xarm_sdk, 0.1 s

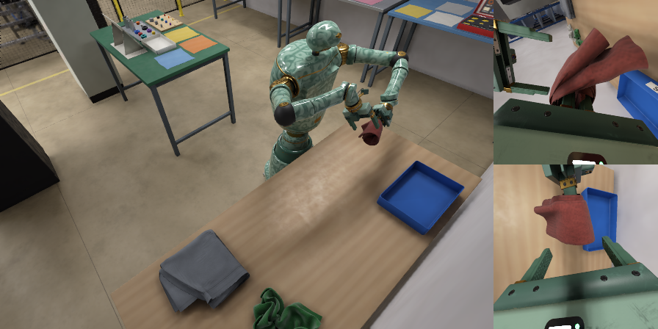R 479 -120 1115, 46 31 -83, 85 12 52, 96. L 508 -67 1073, 25 -94 -22, 50 32 -81, 5. Base. Camera 845 -1130 1975, -52 42 -75, 68 73 -6
right.set_servo_cartesian([478.6, -119.7, 1115.0, 148.2, -11.7, 105.4])
right.set_gripper_position(739)
left.set_servo_cartesian([508.5, -67.1, 1072.9, -105.6, 33.2, -173.8])
left.set_gripper_position(37)
base.move(0.0, 0.0, 0.0)

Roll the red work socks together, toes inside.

right.set_servo_cartesian([483.0, -103.3, 1110.8, 142.7, -11.7, 105.5])
left.set_servo_cartesian([508.7, -67.2, 1073.1, -105.5, 33.0, -173.8])
left.set_gripper_position(1)
base.move(0.0, 0.2, 0.0)
